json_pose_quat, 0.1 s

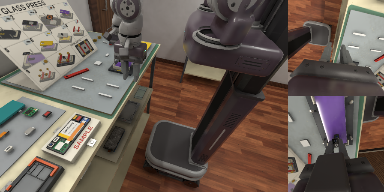R 416 59 909, 1 0 -100, -100 -1 -1, 20. L 299 234 949, -1 0 -100, 100 0 -1, 30. Base. Camera 141 636 1253, 18 -71 -68, -95 -30 6
{"right": {"position": [0.416, 0.059, 0.909], "rotation": [0.004, -0.711, 0.703, -0.001], "gripper": 0.020}, "left": {"position": [0.299, 0.234, 0.949], "rotation": [0.001, -0.707, -0.707, 0.004], "gripper": 0.030}, "base": [0.000, 0.000, 0.000]}

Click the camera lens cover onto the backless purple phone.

{"right": {"position": [0.412, 0.057, 0.893], "rotation": [0.003, -0.708, 0.707, -0.001], "gripper": 0.000}}
